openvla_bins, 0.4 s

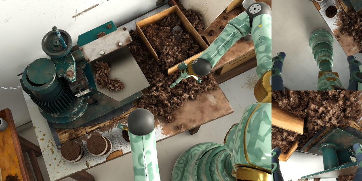R 165 -62 1251, -38 12 92, -46 83 -30, 83, tips 0 -55 93, 0 55 93. L 22 138 887, 6 37 93, 33 -88 33, 83, tips 0 50 96, 0 -49 97. Camera 1341, -6 -37 -93

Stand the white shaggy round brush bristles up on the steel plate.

114 197 106 127 128 125 255 128 128 128 128 128 128 127 129 128 128 128 128 255 128 128 128 128 128 128
